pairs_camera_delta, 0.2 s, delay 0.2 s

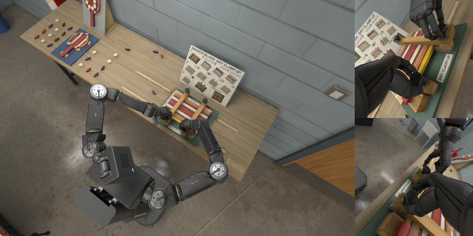R 49 75 1325, 2 40 91, -87 -45 21, 29, tips 12 18 105, 21 59 106, 5 59 105, -8 33 50, -18 33 45. L -76 -3 1360, -1 39 92, -91 38 -18, 28, tips 12 -19 104, 20 -61 105, 5 -59 105, -8 -34 50, -18 -34 45. Base. Camera 1355, 0 -39 -92

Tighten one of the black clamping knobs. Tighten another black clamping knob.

R: position x=+0 y=+1 z=+0 rotation rx=+0.8 ry=+16.9 rz=+39.8 grip=-15 thumb thumb_x=+2 thumb_y=+19 thumb_z=-5 index index_x=-2 index_y=-12 index_z=-3 middle middle_x=+0 middle_y=-8 middle_z=-2 ring ring_x=-1 ring_y=+2 ring_z=-2 little little_x=+0 little_y=+1 little_z=-2 | L: position x=+1 y=+0 z=+0 rotation rx=+0.1 ry=+17.6 rz=+39.5 grip=-15 thumb thumb_x=+3 thumb_y=-18 thumb_z=-5 index index_x=-1 index_y=+11 index_z=-3 middle middle_x=+0 middle_y=+9 middle_z=-3 ring ring_x=+0 ring_y=-1 ring_z=-2 little little_x=+0 little_y=-1 little_z=-2 | base forward=+0 left=+0 turn_left=+0.0
